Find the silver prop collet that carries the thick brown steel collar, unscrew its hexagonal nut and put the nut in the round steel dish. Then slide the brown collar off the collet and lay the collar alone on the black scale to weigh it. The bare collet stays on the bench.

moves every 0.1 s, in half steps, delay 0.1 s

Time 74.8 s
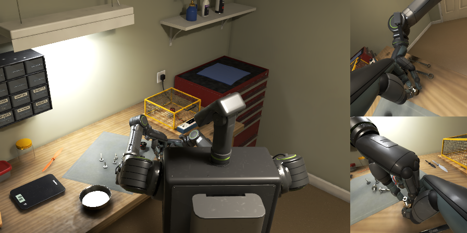C530 R491804650441572462446500584010t518537648i519575649m508553575r488551567l474550561e574753573 L490797649500600500411500454000t517456648i519429649m507448581r489452572l475452565e457765562

L501498499501428501500i501504499
L501498499500428500500t501494498
L503498500500428500500t501493498i501505499m500500499r500499499l501500499
L504498498500428500500i500506499m500499498r500499498l500499498
L501498499501426501500i500506498m500499497r500499498
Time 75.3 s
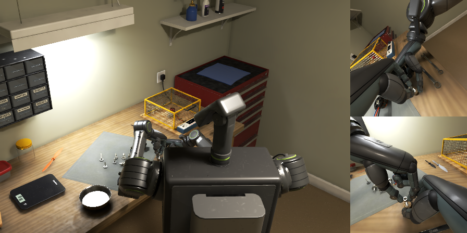C530 R491804650441572462446500584009t518537648i519575649m508553575r488551567l474550561e574753573 L490797649500600500442500419000t518456648i519429649m507448580r488451571l474452564e460775554

L503498497501426501500r500499498
L501498499501430501500
L503494497501448501500
L503490500
L501490499
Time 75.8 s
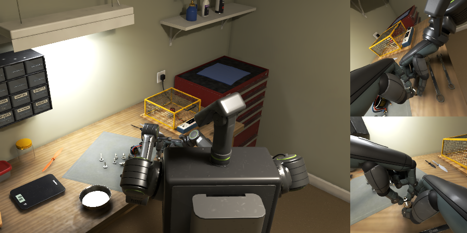C530 R491804650441572462446500584009t518537648i519576649m508553575r488551567l474550561e574753573 L490796649501600500482500402000t518456648i519430649m507447578r488450569l474451563e469780549

hold
hold
hold
Li501504499m500500499
L501500499t500495499i500502500m500501500l501500500
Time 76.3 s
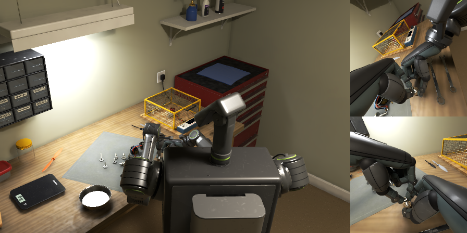C530 R491804650441572462446500584009t518537648i519576649m508553575r488551567l474550561e574753573 L490795649500600501485501401000t518455648i519432648m507447577r488450569l474451563e471781549

Lt501496499
Lm500500501
L501508499t500499499i500501499m500499500l499500500
L501512499t500501500i500500499
Li500499500
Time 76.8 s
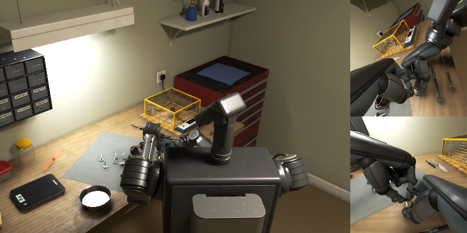C530 R491804650441572463446500584009t518537648i519576649m508553575r488551567l474550561e574753573 L490795649500600501485501401000t518455648i519432648m508447577r488450569l474451563e471780550

L501510499499506501500t501500500l501500500
L500510497499532501500t501500500i500498500l501500500
L500506497499564501500t500502500i500497500
L500500497500588500500t500506499i500494500m500500502r500501502l500500502
L499498499501602499500t500508499i499493500m500501506r500502505l500500503
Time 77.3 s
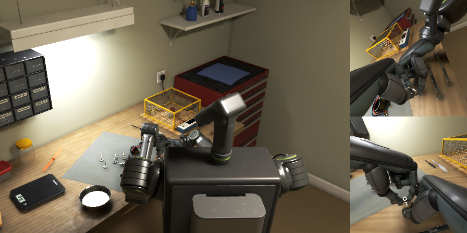C530 R491804650441572462446500584009t518537648i519576649m508553575r488551567l474550561e574753573 L490797649499600500467499405003t518459648i519428648m508447578r488450569l474451563e468780550

L500496500500608497500t500505500i499496501m500500505r500500505l501502505
L500496500500610497500i499500501m500502505r500500504l501501503
L500494500500610497500m500501505l500500502
L500494497500604497500r500500502l500500502
L503494497500578497500m500500503r500500502
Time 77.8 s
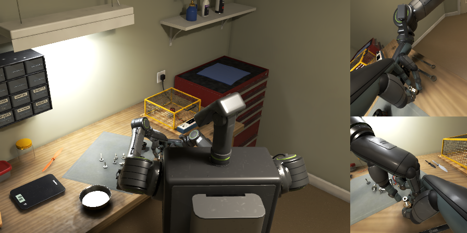C530 R491805650441572462446500584009t518537648i519576649m508553575r488551567l474550561e574753573 L490797649499600500414499449011t518465648i518424650m508449586r488451575l474452568e458770559

Lr500500503
Lr500500503l501500501
L503498497r499501503
Lr499501503l500501501
Lr500500503l500501501
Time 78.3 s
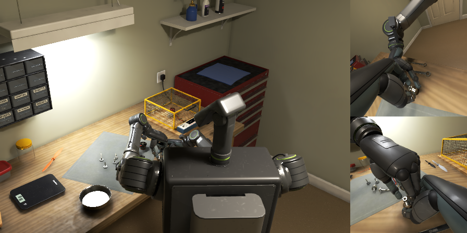C530 R491805650441571462446500584009t518537648i519576649m508553575r488551567l474550561e574753573 L490797649500600500404500473011t518465648i518424650m508449588r488452578l475453570e457762565

Lt500498500i500503500r500500501
Lt500495500i501506500r500499500
Li501506500
Lt500495500i501507500
Lt500496500i500502499
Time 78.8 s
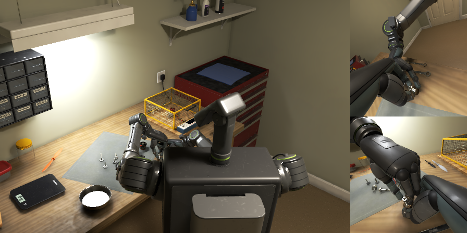C530 R491805650441571462446500584009t518537648i519576649m508553575r488551567l474550561e574753573 L490797649500600500404500473004t518460648i519429650m508449588r488453579l474454571e457762565

Lt500496500i500501499
Lt500498500
Lt500498499i501508499r500499499
Lt500495498i501511497m500500496r500500497l501500497
Lr500500496
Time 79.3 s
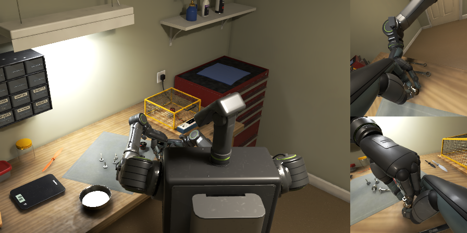C530 R491805650441571462446500584009t518537648i519576649m508553575r488551567l474550561e574753573 L490797649500600500404500473000t518458648i519430650m508449588r488452578l474454571e457762565

L501498499500498500500t500493498i501509498m500500496r500500496l501499497
L501498499500480500500t501494499i501505499m500500496r500500497l501499497
L501498499500458500500m500500496r500499497l500499497
L501498499500440500500i501506498
L501498496500432500500t500496498i501505498m500499499r500498499
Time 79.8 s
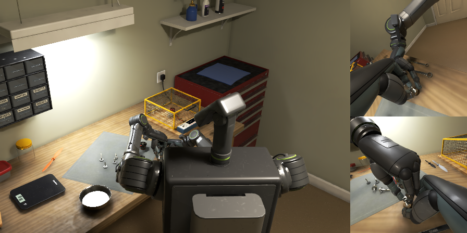C530 R491805650441572462446500584009t518537648i519576649m508553575r488551567l474550561e574753573 L490797649500600500407500462000t518458648i519431650m508448581r488452572l475452565e457764564

L503498497500428500500t500495498i501506498
L503498497500428500500t500494498i501507498m500500499r500499499
L501498499500428500500l500500499
L501498499501428501500t501493498i501508498m500500498r499499498l500499498
L501498499501428501500m500499498
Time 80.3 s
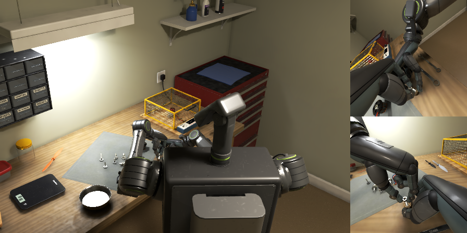C530 R491805650441572462446500584009t518537648i519576649m508553575r488551567l474550561e574753573 L490797649500600500431500428001t518458648i519432650m508448580r488451571l474452564e459773555

L501498499501428501500m500499498r500499498
L503498497501428501500
L503498497501430501500
L503494497501448501500
L503490497
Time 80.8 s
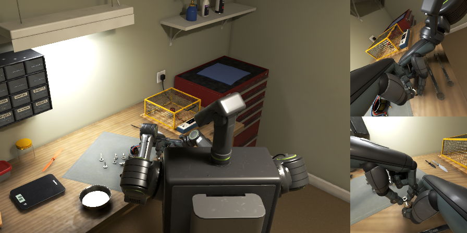C530 R491805650441572462446500584009t518537648i519576649m508553575r488551567l474550561e574753573 L490797649501600500476501403001t518458648i519432650m508447578r488450569l474451563e467780550

L501488499
L501490499499496501500t500494499i501507498m500500499
Lt500493498
Li501508497
hold
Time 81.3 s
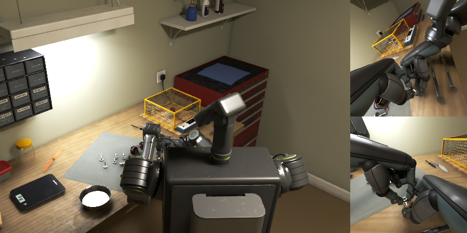C530 R491805650441572462446500584009t518537648i519576649m508553575r488551567l474550561e574753573 L490796649500600500485500401001t518458648i519432650m508447577r488450569l474451563e471781549

Lt501494498i501506498
Lt501496499i500504499m500501501r500500501
Lm500501503r500501502l501501501
Ll501501502
Lt501498499i501503499
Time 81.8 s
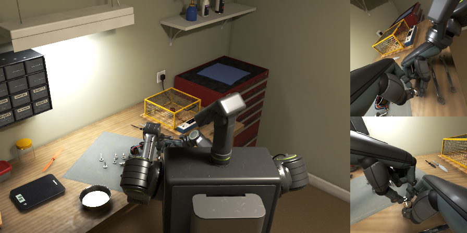C530 R491805649441572462446500584009t518537648i519576649m508553575r488551567l474550561e574753573 L490795649500600500485500401000t518457648i519432650m508448579r488450570l475452563e471780550

L501506499t500499500i500501500m500500499r500500499l500499499
L501510499t499500500i500499500m500500498r500499499
Lt500501500r500499499
L500508497500506500500i500499500
L501504499500532500500t501500500i500499500
L501500499500564500500t500502500i499497500
